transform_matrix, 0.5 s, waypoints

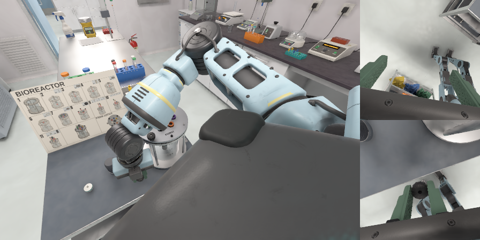R 384 -137 111, 1 0 -100, -48 -88 -1, 26. L 308 411 386, 0 0 -100, 0 -100 0, 110. Base. Head -49 45. Camera 133 -61 620, 46 -53 -71, -76 -65 0
right matrix: 0.877 -0.480 0.007 0.384 -0.480 -0.877 0.004 -0.137 0.004 -0.007 -1.000 0.111; gripper: 0.026
left matrix: 1.000 0.001 0.000 0.308 0.001 -1.000 -0.002 0.411 0.000 0.002 -1.000 0.386; gripper: 0.110
base: 0.000 0.000 0.000
head: -0.857 0.793

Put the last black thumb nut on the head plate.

right matrix: 1.000 0.012 -0.001 0.344 0.012 -1.000 -0.004 -0.226 -0.001 0.004 -1.000 0.226; gripper: 0.013
left matrix: 1.000 0.001 0.001 0.308 0.001 -1.000 -0.002 0.411 0.001 0.002 -1.000 0.386
